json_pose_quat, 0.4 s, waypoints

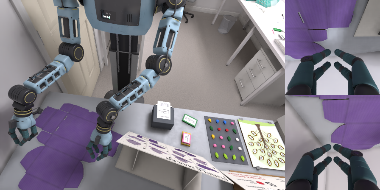R 606 -346 882, 54 -14 -83, 26 97 0, 4, tips 19 -10 131, 19 10 131, -19 10 131, -19 -10 132. L 632 -9 880, 53 -14 -84, 26 97 0, 8, tips 19 12 131, 19 -12 131, -19 -12 131, -19 12 131. Base. Camera 792 129 1582, -59 4 -81, -8 99 10
{"right": {"position": [0.606, -0.346, 0.882], "rotation": [0.291, 0.124, 0.948, -0.038], "gripper": 0.004, "thumb": [0.019, -0.010, 0.131], "index": [0.019, 0.010, 0.131], "middle": [-0.019, 0.010, 0.131], "ring": [-0.019, -0.010, 0.132]}, "left": {"position": [0.632, -0.009, 0.880], "rotation": [0.284, 0.124, 0.950, -0.036], "gripper": 0.008, "thumb": [0.019, 0.012, 0.131], "index": [0.019, -0.012, 0.131], "middle": [-0.019, -0.012, 0.131], "ring": [-0.019, 0.012, 0.131]}, "base": [0.000, 0.000, 0.000]}

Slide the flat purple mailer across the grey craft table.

{"right": {"position": [0.605, -0.346, 0.863]}, "left": {"position": [0.635, -0.006, 0.860], "rotation": [0.289, 0.124, 0.949, -0.037]}}
